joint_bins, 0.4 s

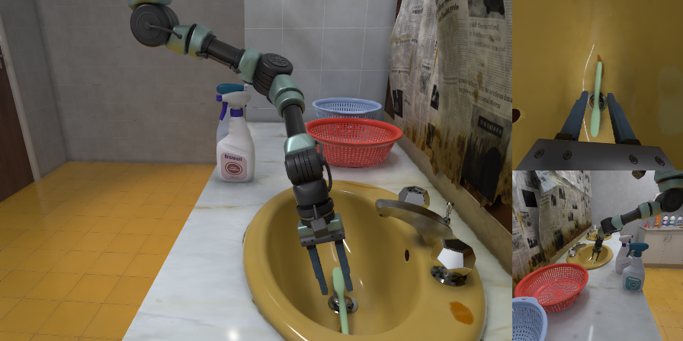R joints -46 70 110 75 124 56 4, 589 66 752, 32 8 -94, -70 -65 -29, 36. Torso joints 600. Camera 940 -419 1224, -72 59 -37, 64 77 -1

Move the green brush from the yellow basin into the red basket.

149 115 128 86 124 114 142 115 128
